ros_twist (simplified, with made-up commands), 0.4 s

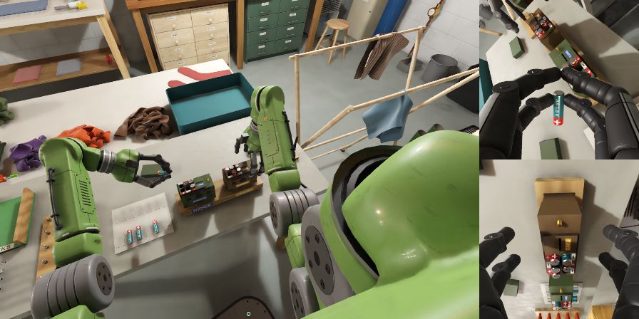R 492 -333 993, 4 20 -98, -99 17 0, 100, tips 18 -58 147, 18 58 147, -18 58 146, -18 -58 146. L 557 -64 1052, -20 -74 -64, -65 59 -48, 0, tips 18 9 145, 18 -5 144, -18 -13 146, -18 13 146. Base. Camera 98 -43 1623, 52 -34 -79, -54 -84 0

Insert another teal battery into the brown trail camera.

right_twist: {linear: {x: -0.001, y: 0.000, z: 0.000}, angular: {x: 0.00, y: 0.00, z: 0.00}}
right_gripper: {position: 0.100}
right_thumb: {thumb_x: 0.000, thumb_y: 0.000, thumb_z: 0.000}
right_index: {index_x: 0.000, index_y: 0.000, index_z: 0.000}
right_middle: {middle_x: 0.000, middle_y: 0.000, middle_z: 0.000}
right_ring: {ring_x: 0.000, ring_y: 0.000, ring_z: 0.000}
left_twist: {linear: {x: -0.063, y: -0.149, z: 0.004}, angular: {x: -0.73, y: 0.47, z: 0.81}}
left_gripper: {position: 0.000}
left_thumb: {thumb_x: 0.000, thumb_y: 0.000, thumb_z: 0.000}
left_index: {index_x: 0.000, index_y: 0.000, index_z: 0.000}
left_middle: {middle_x: 0.000, middle_y: 0.000, middle_z: 0.000}
left_ring: {ring_x: 0.000, ring_y: 0.000, ring_z: 0.000}
cmd_vel: {linear: {x: 0.000, y: 0.000}, angular: {z: 0.000}}
